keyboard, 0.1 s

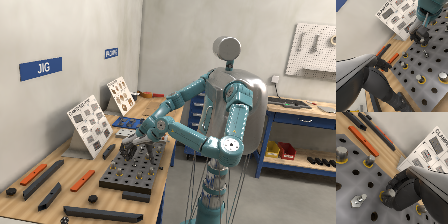R -153 671 1243, 0 100 1, -99 0 12, 17, tips 16 30 124, 24 62 125, 7 62 125. L -71 565 1029, 0 100 0, 96 0 -29, 96, tips 15 12 123, 21 -106 124, 4 -106 125. Base. Camera 733, 3 30 95, 100 -10 0

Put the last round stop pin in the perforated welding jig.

R> f1 x15
